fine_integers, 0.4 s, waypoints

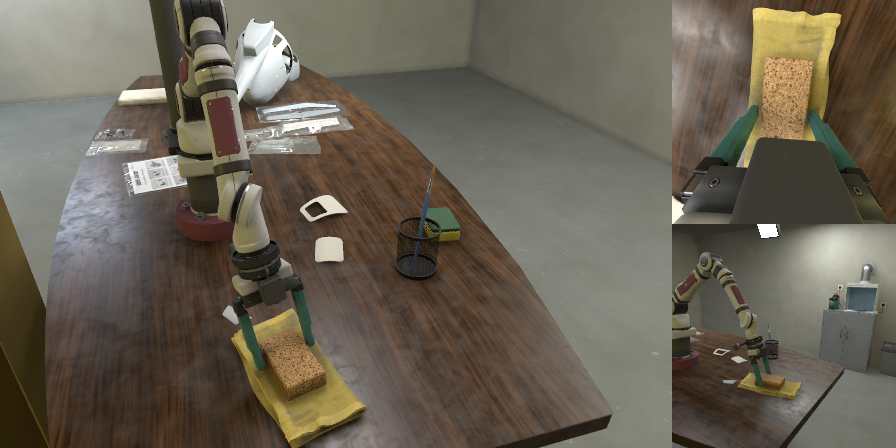R 69 -480 33, 15 -24 -96, -96 -25 -9, 74. Camera -9 -1053 603, 23 82 -52, 96 -27 0
6949,-47973,3314,23741,-18577,4166,7385

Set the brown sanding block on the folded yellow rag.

6979,-47878,3314,23733,-18595,4167,6520
